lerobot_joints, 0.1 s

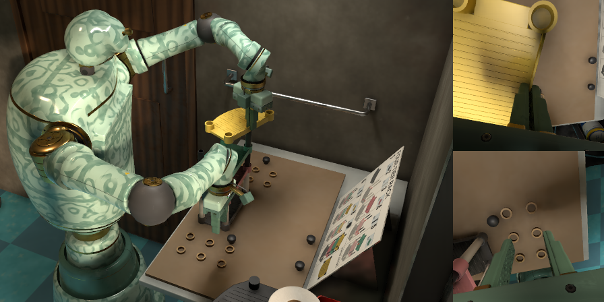R joints 108 37 -111 112 118 -88 115, 441 -152 161, 0 -1 -100, -28 -96 1, 40. L joints 118 22 -96 87 145 -114 152, 504 89 330, 1 1 -100, 77 -64 0, 2. Torso joints 317. Base. Camera 552 -1130 1114, -8 81 -59, 99 11 2
{"right_j1.pos": 107.8, "right_j2.pos": 36.7, "right_j3.pos": -110.8, "right_j4.pos": 111.7, "right_j5.pos": 117.7, "right_j6.pos": -87.8, "right_j7.pos": 115.5, "right_grip.pos": 36, "left_j1.pos": 117.9, "left_j2.pos": 22.5, "left_j3.pos": -95.9, "left_j4.pos": 87.4, "left_j5.pos": 144.9, "left_j6.pos": -113.5, "left_j7.pos": 151.8, "left_grip.pos": 2, "t1.pos": 316.7, "forward.pos": 0.0, "left.pos": 0.0, "turn_left.pos": 0.0}

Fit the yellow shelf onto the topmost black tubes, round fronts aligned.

{"right_j1.pos": 107.9, "right_j2.pos": 36.8, "right_j3.pos": -110.8, "right_j4.pos": 111.9, "right_j5.pos": 117.7, "right_j6.pos": -87.9, "right_j7.pos": 115.5, "right_grip.pos": 36, "left_j1.pos": 120.8, "left_j2.pos": 21.0, "left_j3.pos": -99.1, "left_j4.pos": 89.4, "left_j5.pos": 145.9, "left_j6.pos": -109.2, "left_j7.pos": 166.6, "left_grip.pos": 0, "t1.pos": 316.2, "forward.pos": 0.0, "left.pos": 0.0, "turn_left.pos": 0.0}
